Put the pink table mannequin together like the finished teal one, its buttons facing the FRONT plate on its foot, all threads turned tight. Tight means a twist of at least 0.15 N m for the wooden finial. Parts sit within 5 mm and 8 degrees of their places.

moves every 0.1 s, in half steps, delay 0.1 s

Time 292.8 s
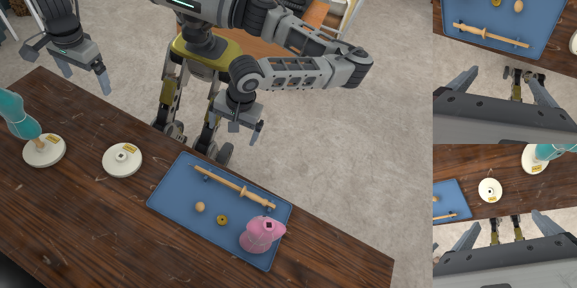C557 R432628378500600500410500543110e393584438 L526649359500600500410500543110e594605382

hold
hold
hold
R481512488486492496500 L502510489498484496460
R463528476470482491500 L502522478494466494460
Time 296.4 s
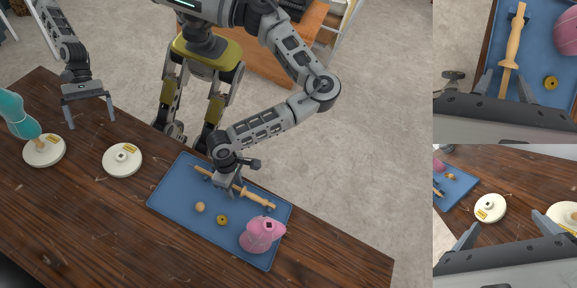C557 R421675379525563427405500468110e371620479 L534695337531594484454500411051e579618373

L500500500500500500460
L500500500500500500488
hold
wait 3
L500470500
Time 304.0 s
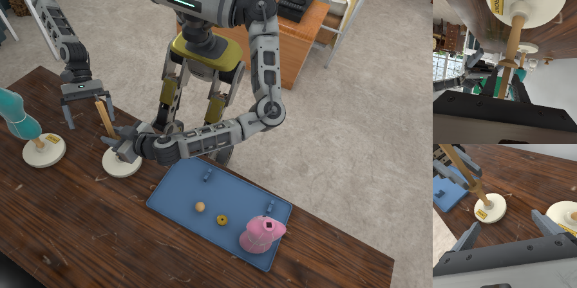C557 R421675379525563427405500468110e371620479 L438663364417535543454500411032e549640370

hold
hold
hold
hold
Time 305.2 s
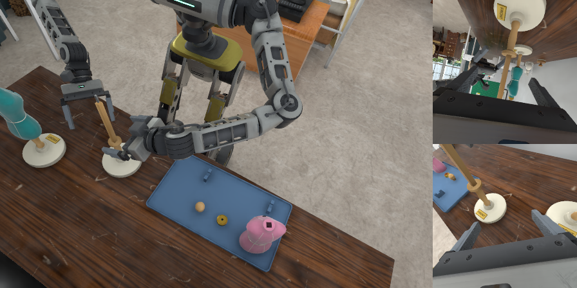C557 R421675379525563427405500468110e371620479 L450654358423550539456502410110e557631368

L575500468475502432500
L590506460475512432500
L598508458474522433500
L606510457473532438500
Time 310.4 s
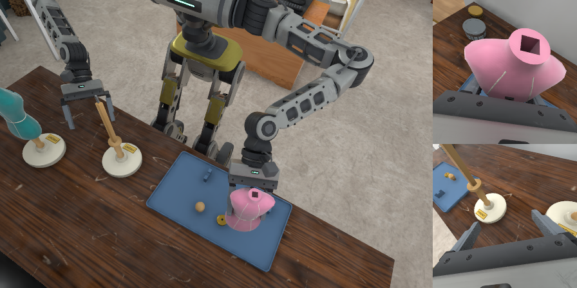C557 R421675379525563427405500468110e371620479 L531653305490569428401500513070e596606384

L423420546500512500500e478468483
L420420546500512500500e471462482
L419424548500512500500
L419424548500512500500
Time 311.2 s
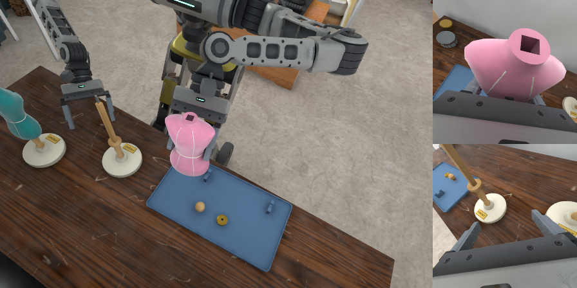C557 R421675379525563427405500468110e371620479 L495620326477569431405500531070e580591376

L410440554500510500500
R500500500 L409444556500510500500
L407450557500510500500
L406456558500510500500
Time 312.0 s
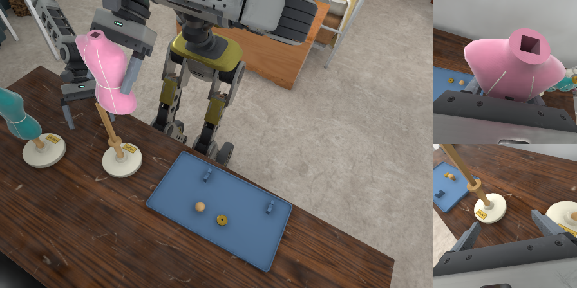C557 R421675379525563427405500468110e371620479 L454600352468569435411500545070e544572374

L434506541
L454508527
L477504514
hold
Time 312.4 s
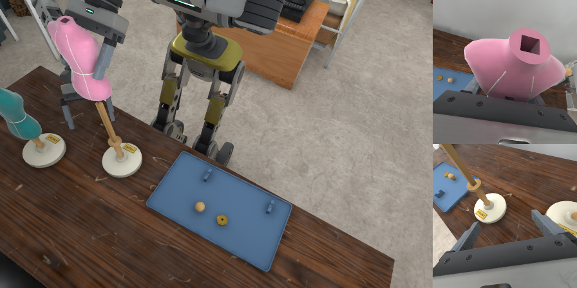C557 R421675379525563427405500468110e371620479 L440601360467569436411500546070e529569378

L502500501
hold
L500500500
L501504498
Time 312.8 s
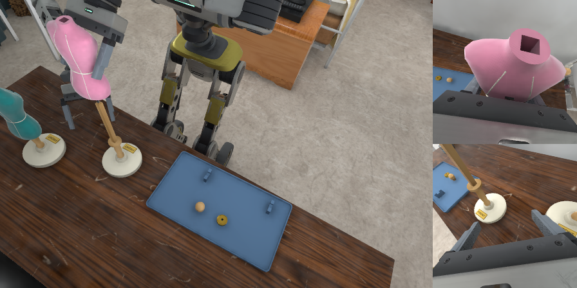C557 R421675379525563427405500468110e371620479 L440601360467569436411500546070e528569378

L504508498
L505508496
L505508496
L506508499
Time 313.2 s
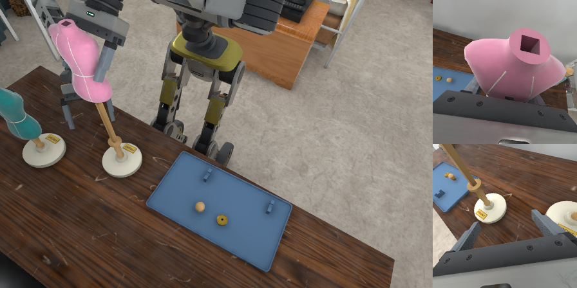C557 R421675379525563427405500468110e371620479 L441603360467569435411500546070e529570378

L504510500
L502510501
L500510500
L500510500500502500500
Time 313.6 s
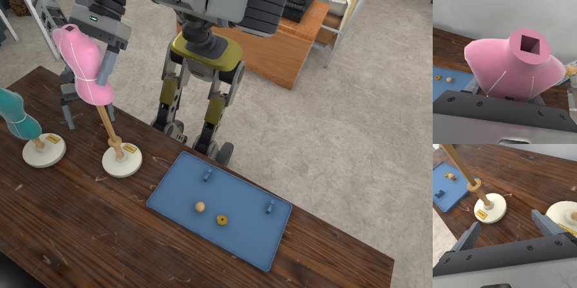C557 R421675379525563427405500468110e371620479 L441605359467569435411500546070e530570377

L500510500
L500510500
L500510500
L500510500
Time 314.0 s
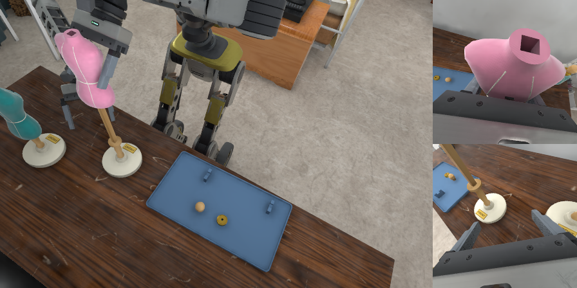C557 R421675379525563427405500468110e371620479 L441607359466569436411500546070e530571376

L500512500
L500512500
L500510500
L500510500
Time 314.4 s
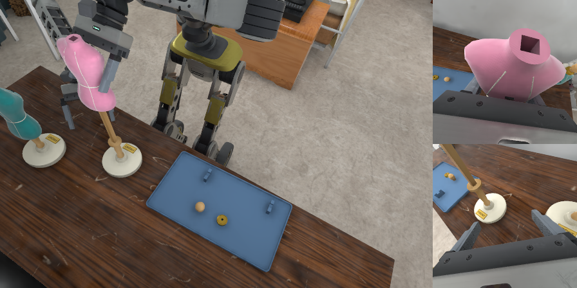C557 R421675379525563427405500468110e371620479 L441610359466569436411500546070e530572376

L500510500
L502510501
L502514501
L500516500
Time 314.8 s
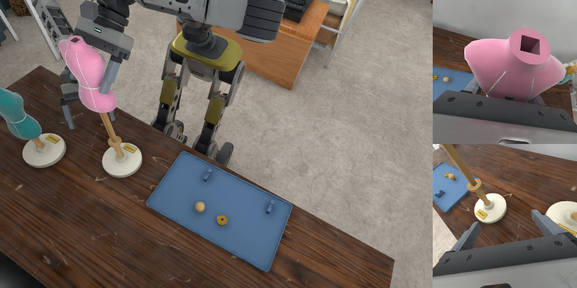C557 R421675380525563427405500468110e371620479 L442611359466568435411500546070e530573375

L498500499501500498500
hold
hold
hold
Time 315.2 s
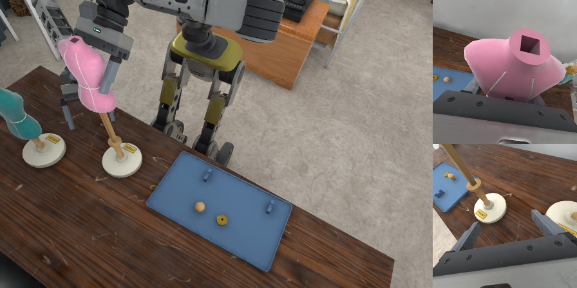C557 R421675379525563427405500468110e371620479 L441611359466568435411500546070e530573375

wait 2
L500502500
L500506500
L500510500503498499500
L502512501
L501510498
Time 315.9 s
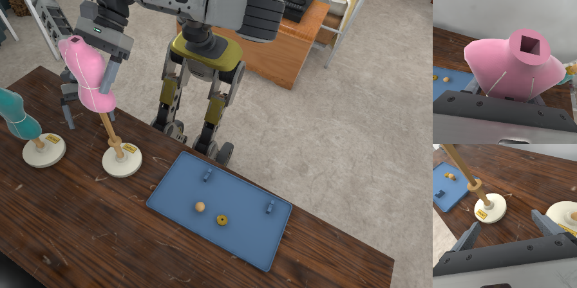C557 R421674380525563427405500468110e371620479 L441611360466569436411500546070e529573375

hold
L500500500
hold
hold
L499524502
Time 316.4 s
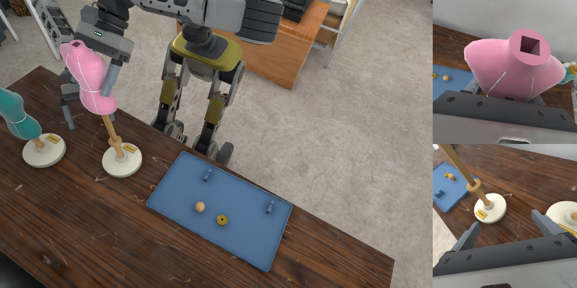C557 R421675379525563427405500468110e371620479 L442613359467569436411500546070e529574375

L496550502
L495564504
L495566504
L496568502
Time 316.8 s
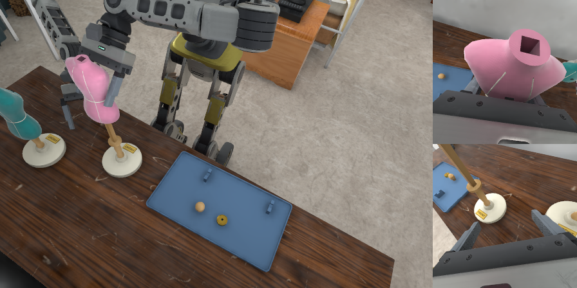C557 R421675379525563427405500468110e371620479 L441624360467569436411500546070e528577373

L498570503
L498570503
L499570502
L499570502
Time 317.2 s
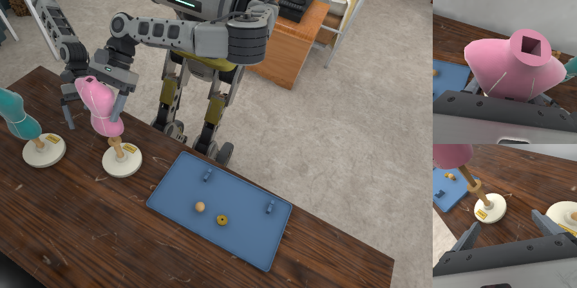C557 R421675379525563427405500468110e371620479 L440639360467569435411501546069e525584371

L499566502
L499552502
L499536502
L499518502
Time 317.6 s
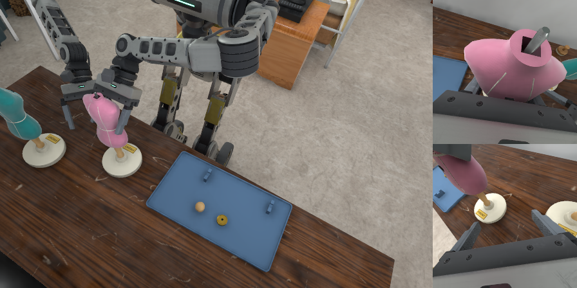C557 R421675379525563427405500468110e371620479 L440652360468569435411501546069e522591370

hold
L499502502
hold
L500500500500500500500
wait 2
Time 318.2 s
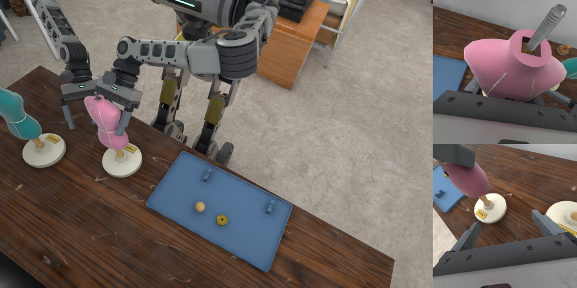C557 R421675379525563427405500468110e371620479 L440653360468569435411501546069e521592370

hold
L500500500500500500500
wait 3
L500500500500500500540
L500500500500500500540
L500500500500500500539
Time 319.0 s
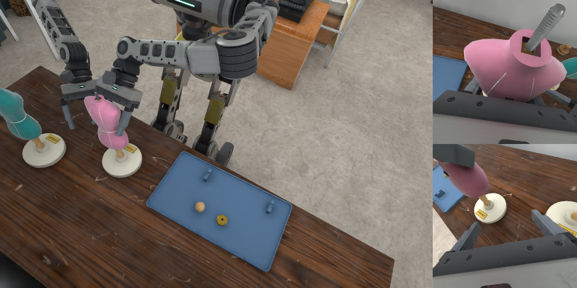C557 R421675379525563427405500468110e371620479 L440653360468568435411502546071e521592370

hold
hold
hold
L510482518502500501500
L519460541
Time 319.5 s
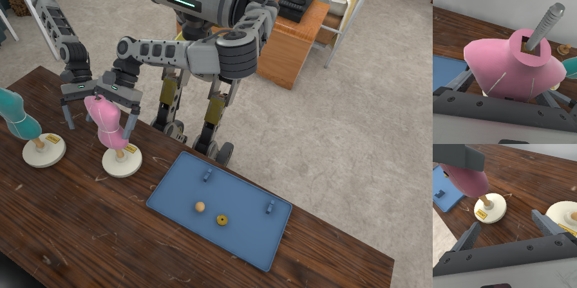C557 R421675379525563427405500468110e371620479 L440653360468568435411502546110e521592370

L527440558
L534434565
L543450556499500497500
L553476536502504494500
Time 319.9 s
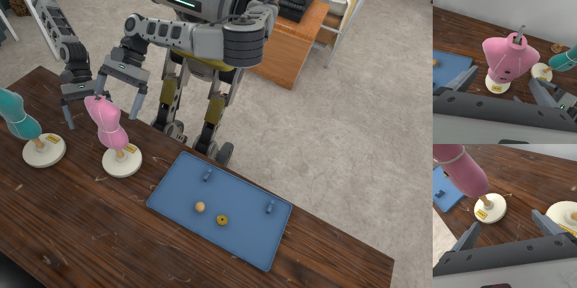C557 R421675379525563427405500468110e371620479 L445643370467569435411501546110e524584371

L575506505508510484500
L593528477512516474500
L600540452513518468500
L597544438515516465500
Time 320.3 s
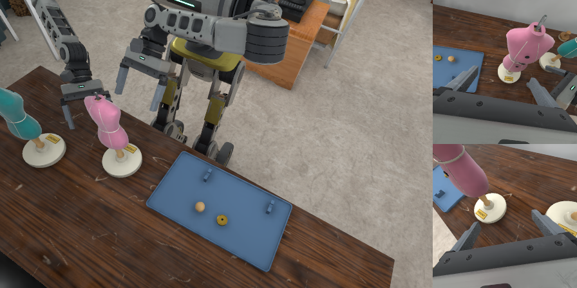C557 R421675379525563427405500468110e371620479 L462641374471575441415508552110e537582369

L592542431516508468500
L589540424516498472500
L585540419515490474500
L580542416514484478500e544518505
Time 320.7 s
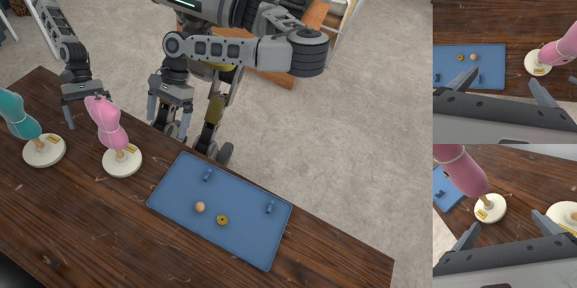C557 R421675379525563427405500468110e371620479 L483650359486587452422521559110e559588369

L577542417515476484500e536518504
L576540415516466489500e525522502
L573542416518458497500e521524501
L570544417519452503500e517530499
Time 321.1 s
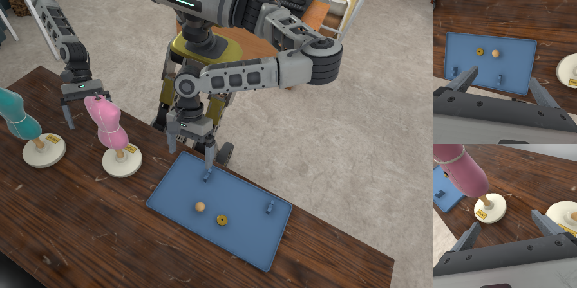C557 R421675379525563427405500468110e371620479 L500659340505593463416524548110e567592369

L569544418521444509500e509532497
L564546422525438513500
L556546427524438518500
L547544438522442521500
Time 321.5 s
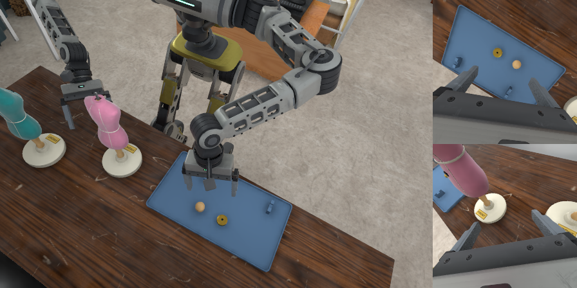C557 R421675379525563427405500468110e371620479 L515669323511598484402513512110e569599369

L534540458517454518500
L521534475511468512500
L509520489505484508500
L502506497501496503500
